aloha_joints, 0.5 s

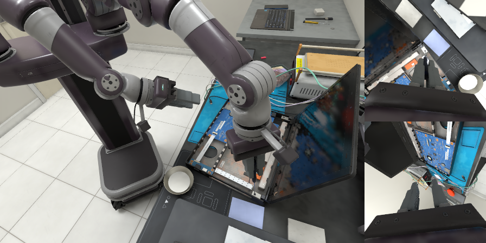R joints -44 44 50 47 112 35 166, 432 326 936, 14 86 -49, -60 -32 -73, 31. L joints 17 77 5 36 0 49 151, 658 377 874, 22 7 -97, -19 -98 -11, 11. Torso joints 736. Camera 811 177 1291, -66 19 -73, 38 92 -10
[0.305, 1.337, 0.082, 0.626, 0.003, 0.858, 2.629, 0.12, -0.759, 0.761, 0.867, 0.812, 1.960, 0.607, 2.896, 0.33, 0.736]

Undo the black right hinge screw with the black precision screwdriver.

[0.305, 1.302, 0.086, 0.649, 0.006, 0.877, 2.657, 0.00, -0.759, 0.758, 0.869, 0.813, 1.961, 0.607, 2.895, 0.33, 0.736]
